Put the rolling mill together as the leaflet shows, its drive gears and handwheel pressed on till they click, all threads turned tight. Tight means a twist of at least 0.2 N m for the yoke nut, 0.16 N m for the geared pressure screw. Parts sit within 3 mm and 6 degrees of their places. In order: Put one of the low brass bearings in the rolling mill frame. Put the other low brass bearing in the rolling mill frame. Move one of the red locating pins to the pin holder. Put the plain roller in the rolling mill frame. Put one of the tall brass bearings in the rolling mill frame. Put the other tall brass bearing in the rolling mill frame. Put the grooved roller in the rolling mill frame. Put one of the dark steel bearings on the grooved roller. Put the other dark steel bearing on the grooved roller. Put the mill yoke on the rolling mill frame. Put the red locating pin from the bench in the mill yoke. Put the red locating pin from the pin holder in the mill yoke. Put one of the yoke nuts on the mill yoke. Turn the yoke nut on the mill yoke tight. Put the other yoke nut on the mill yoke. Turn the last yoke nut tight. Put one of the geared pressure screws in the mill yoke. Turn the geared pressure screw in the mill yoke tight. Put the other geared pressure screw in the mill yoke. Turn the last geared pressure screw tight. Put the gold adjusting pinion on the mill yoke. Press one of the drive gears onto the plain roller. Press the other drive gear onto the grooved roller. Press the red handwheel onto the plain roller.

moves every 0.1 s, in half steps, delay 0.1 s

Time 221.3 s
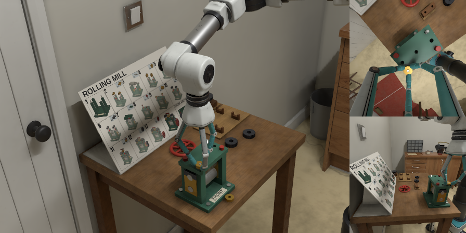C533 R504706504500600500593500462019t500485698i516504699m488511699e547609579

R502496494500554500500i469499489m520474487
R500496494500542500500
R500496494500532500500i469502489m519471487
R502498496500500500500
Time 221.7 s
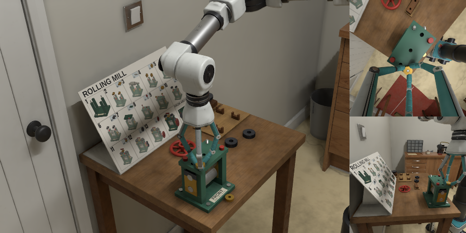C533 R504706504500600500580500440020t500485698i516503698m488512699e547609578

Ri468504489m518469487
hold
Ri468505490m518468487
hold
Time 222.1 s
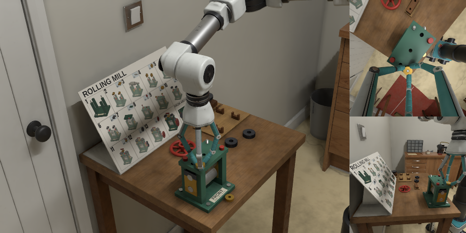C533 R505706504500600500583500444019t500485698i515504698m487511699e547609579

Rt500519493i471502490m520471487
Rt500509497i487499496m510488495
Rt500499500i500500501m501500500
Ri501501500m499500500
Rt500499500i501502500m498500500
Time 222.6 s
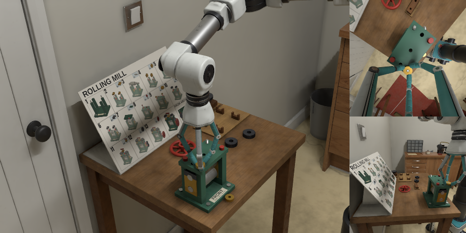C533 R504706504500600500583500444022t500483698i517503699m487513699e547609579

Rt500499500i500503499m497500500
Rt500497500i501503500m497501500
Rt500494500i503506500m495501500
Ri503507500m496500500
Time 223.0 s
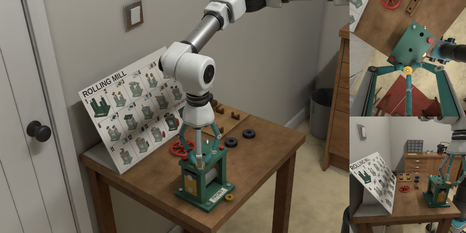C533 R505706504500600500583500444030t500479698i520507699m483513699e547610578

Rt500497501i502505501m497499501
hold
Rm499499500
Ri499500500
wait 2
R502474498
R508456501502494500500
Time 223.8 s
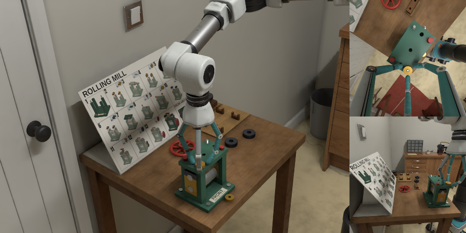C533 R505706504500600500583500444036t500476699i521512700m480512699e547609579

R546458507504466502500
R587482514508432505500
R611510518514400505500
R613532518518380505500
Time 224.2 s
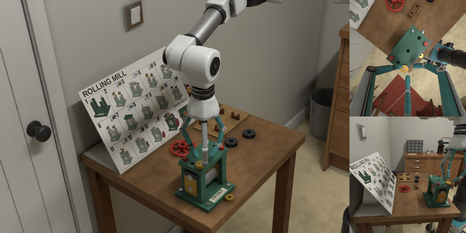C533 R512701506498600502592502462035t500476699i521512700m480512699e549605583

R601558515520370503500e502496504
R585578512522368500500e493506483
R566602508522378498500
R546616503520394497500
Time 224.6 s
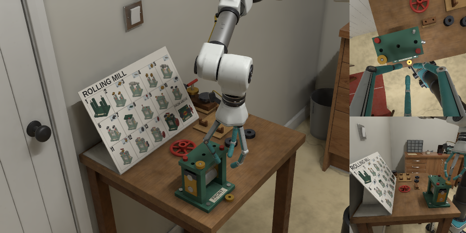C533 R527710509492599509595505529035t500476699i521512700m480512699e548605582

R528608502514428497500
R514586499508460499500
R506554500
hold
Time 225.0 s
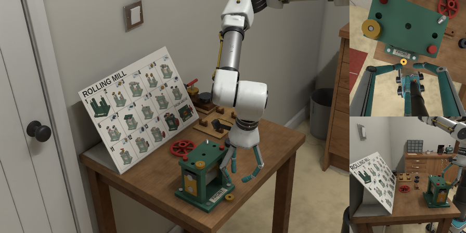C533 R531726510489599513577500563036t500476699i521512700m480512699e547612577

hold
hold
hold
hold
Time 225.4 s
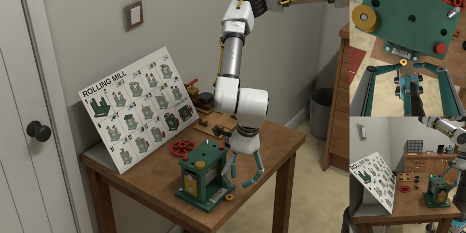C533 R531729510489598513576500564036t500476699i521512700m480512699e547613577

Rt500490500i494497501m505497501
hold
Rt500490500i494496501m506497501
Rt500492500i492495500m507496500
Ri492495499m508495499
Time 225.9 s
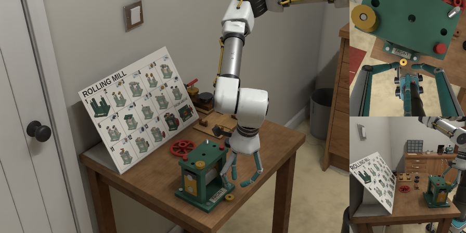C533 R531729510489598513577500564034t500465699i515508701m485509701e547613577

Ri492496499m508495499
hold
hold
hold
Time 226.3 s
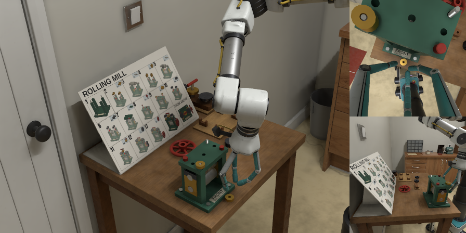C533 R531729510489598513577500564024t500460699i506504700m494504700e547613577

R498526500
R494554504
R494572506
R492570505500498500500
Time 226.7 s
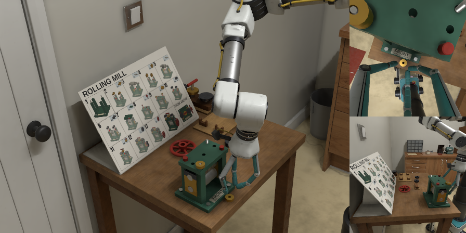C533 R530735511489598513577500564023t500460699i506503700m494503700e547617576

R494552504
R494532498
R494516496
hold
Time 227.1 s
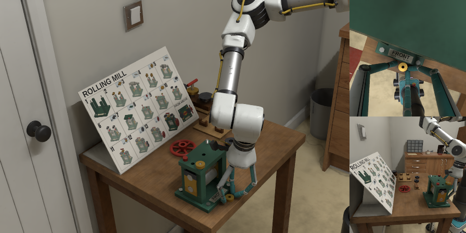C533 R529742511489599513576500565023t500460699i506503700m494503700e548622575

hold
hold
hold
Rt500506501
Rm501500500
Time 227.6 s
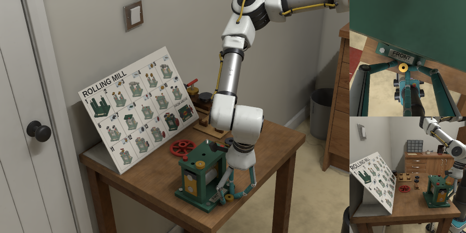C533 R529742511489598513576500565023t500460699i506503700m494503700e548622575

Rt500506500
Rt500507500m502499500
Rt500507499m502499499
Rt500507500
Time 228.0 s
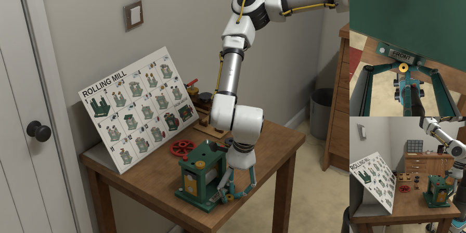C533 R529742511489599513576500565018t500469700i506504700m495504700e548622575

Rt500507500i499499499m502498499
Ri498497498m502496498
Rt500506499i498496498m501495498
Ri498495498m501494499
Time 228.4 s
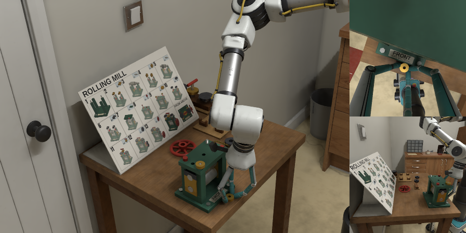C533 R528742511489598513576500565017t500471701i506504700m495504699e548622575

Ri497494498m501493499
Ri496493498m502493499
hold
hold
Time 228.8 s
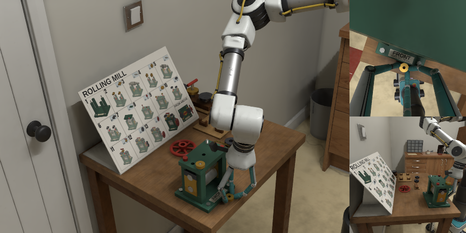C533 R529742511489598513576500565017t500470701i506503699m493502700e548622575

R502478496
R504452494e495466508
R504412494500492498500e495438518
R502382496500476496500e496416526
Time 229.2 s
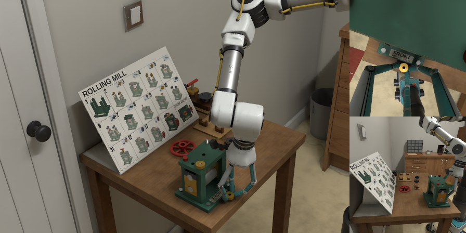C533 R529737511489599513575500566017t500469701i506503699m493502700e547618576

R500368500499444492500e503400540
R498368504499412490500e512400553
R493378512497390488500e522408562
R487392519497378488500
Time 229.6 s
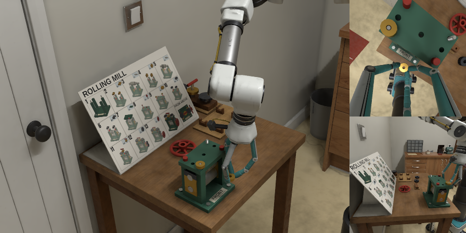C533 R528717511489599508545498589017t500469701i506503699m493502700e548603583

R478408529495374492500
R469422536494372494500
R461436545492370497500
R452446555494370502500
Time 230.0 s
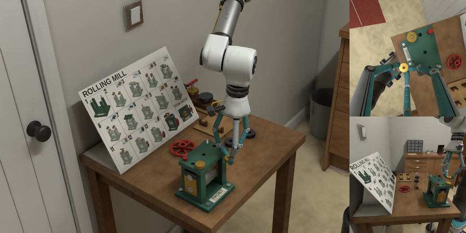C533 R525705515491600499488499599017t500469701i506503699m493502700e553595591

R443456564492370503500e555494576
R437464572491372507500
R430476579491380509500
R430486579491394511500
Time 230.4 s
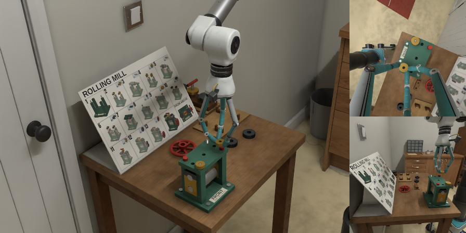C533 R516698525493599489427502569017t500469701i506503699m493502700e561594603

R446506560495426510500
R467520536498456506500
R487524513
R496520502
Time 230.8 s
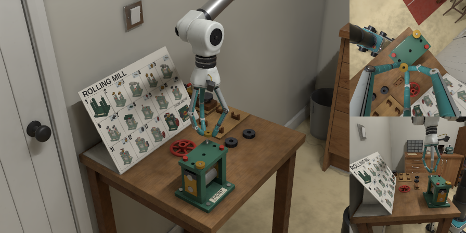C533 R508700534495598484406501535017t500469701i506503699m493502700e566599609

hold
hold
hold
hold
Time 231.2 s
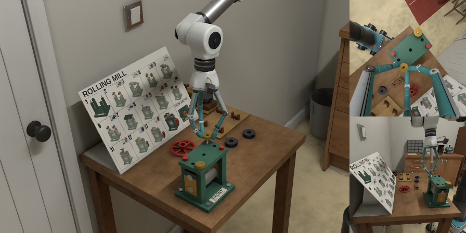C533 R508702534494599484406500534017t500469701i506503699m493502700e566600609

hold
R500498498502500498500
R498498498505500490500
R498498498507500488500
hold
R500500498
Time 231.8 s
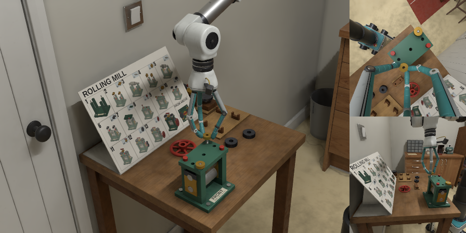C533 R508702534499599486406503534017t500469701i506503699m493502700e564600607

R502504498
R502508498
R502510498
R500512496
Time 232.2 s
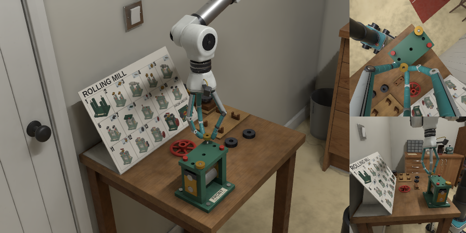C533 R508703534500599487406504534017t500469701i506503699m493502700e563601606

R500512496
R502510496
hold
hold
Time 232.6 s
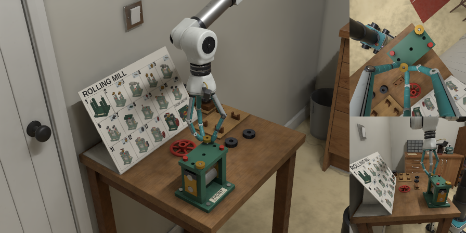C533 R508705534500599487406504534017t500469701i506503699m493502700e563602606

Rt500501499i502501500m500500501
Rt500493500i504502500m500499500
Rt500493500i504502500
Rt500491501i504501500
Rt500493500i500499500m502499498
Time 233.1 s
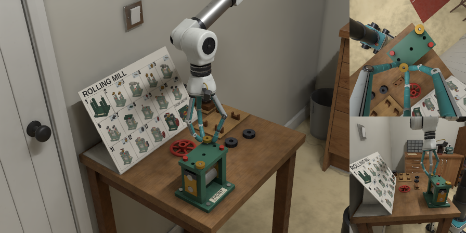C533 R508705534500599487406504534024t500463701i509505699m492502700e563602606

Rt500494500i498499500m502498498
hold
Rm503498499
Rm503497500
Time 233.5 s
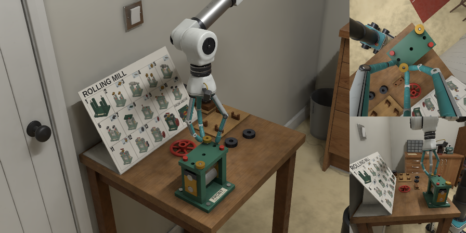C533 R508705534500599487406504534028t500456701i508504699m493502700e563602606

hold
Rm503497500
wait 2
R500476500500498500500m503497498
R498456502500492500500e505476508
R500450500504468504500m502498498
R506460494510442507500m500500499
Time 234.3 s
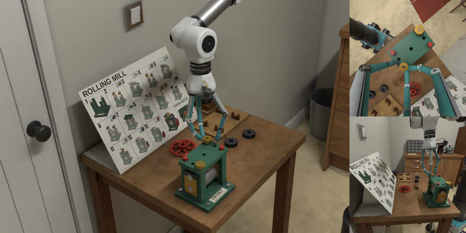C533 R507703535500599487406504533027t500456701i508504699m494500699e564600607

R509478493512432507500t500502499m498503501
R509488491510434507500t500503499m498504501
R507494490508442505500t500503499
R507496492508446503500m499502500
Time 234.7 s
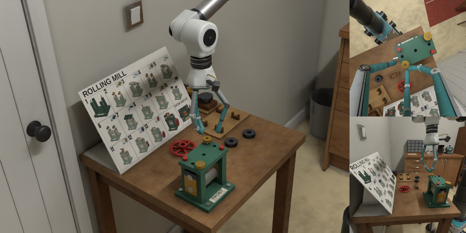C533 R508698534500600491400500498026t500458700i508504699m494503699e562597605

R507498492508448503500
R507500490508450503500
R509500491508450503500
R509502491508450503500e491492487
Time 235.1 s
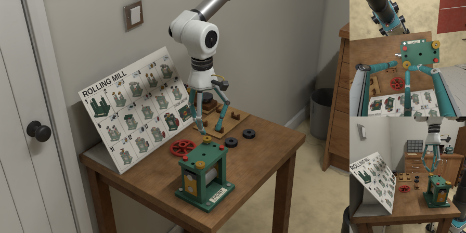C533 R509698534500600495405499470026t500459700i508504699m493504699e561596603

R509502491508452501500t500501500
R509502491506456500500
R509502491504468500500
R506500494
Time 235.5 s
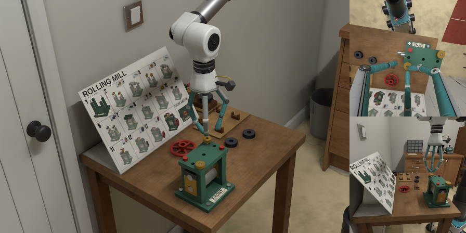C533 R510699533500600499415500447026t500460700i508504699m493504699e559595601

hold
hold
hold
hold
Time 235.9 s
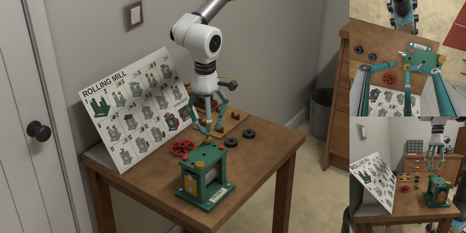C533 R511699533500600500418500443025t500460700i508504699m493504699e559595601

Rt500507500i503503499m497502499
hold
Rt500507500i504503500m496503500
Rt500507500i506503501m495503501
Rt500507500i506503501m494503501
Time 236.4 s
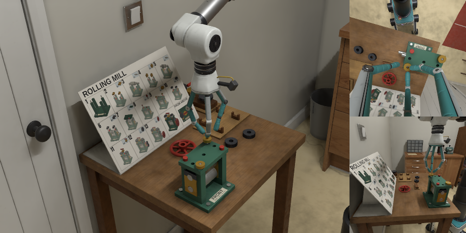C533 R511699533500600500418500443027t500469700i513508699m488507699e559595601

Rt500506499i506503500m495503500
Rt500503500i505503500m495503500
Rt500502500i505503500m495503500
Rm495503500
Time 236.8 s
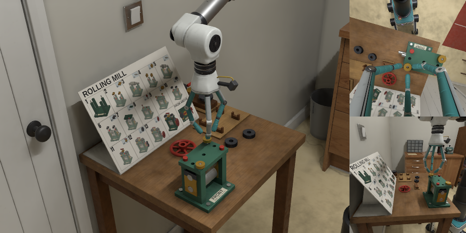C533 R511699533500600500418500443033t500475700i520511699m482511699e559595601

hold
Rm499501500
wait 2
R502512496
R502524496
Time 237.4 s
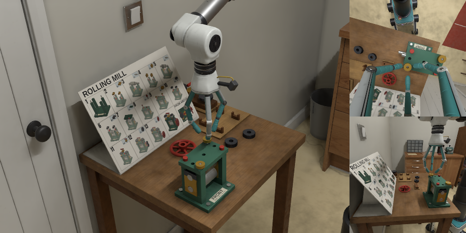C533 R511699533500600500418500443037t500476700i522513699m479512699e559595601

R502534498
R500532498
R502522498
hold
